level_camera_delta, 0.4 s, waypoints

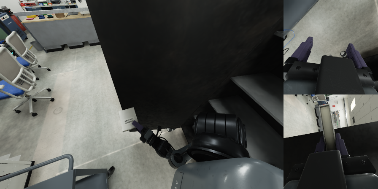R -44 586 218, -77 0 64, 0 -100 0, 28. L -156 879 -272, 0 100 0, 47 0 88, 94. Base. Head -62 52. Camera 1726, 0 79 62, 100 0 0

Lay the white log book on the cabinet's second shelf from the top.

R500500500500500500472 L500500500500500500500 B480493400
